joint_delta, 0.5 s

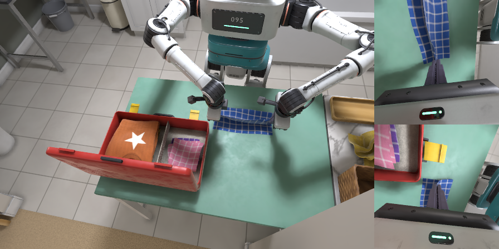R joints 105 6 -113 73 -55 83 -37, 437 -7 63, -27 0 -96, -96 -11 27, 2. L joints 107 45 -113 97 116 -87 -37, 411 226 62, -29 -6 -96, -95 -10 29, 2. Torso joints 284. Base. Camera 979 109 932, -46 -23 -86, -29 95 -9

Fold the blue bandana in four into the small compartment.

R444454485393495527451498 L446445486398512493446499 B500500500
